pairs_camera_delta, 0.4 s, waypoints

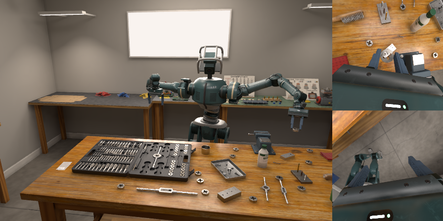R -84 -63 1976, 1 96 29, -90 -12 43, 110. L 826 108 1517, -24 95 -20, -89 -13 43, 36. Base. Camera 756, -1 -96 -29

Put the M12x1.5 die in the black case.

R: position x=+0 y=+1 z=+0 rotation rx=+0.2 ry=-0.1 rz=+0.3 | L: position x=+0 y=-1 z=+0 rotation rx=+0.2 ry=+0.0 rz=+0.2 grip=-10 | base forward=+89 left=-63 turn_left=-5.8
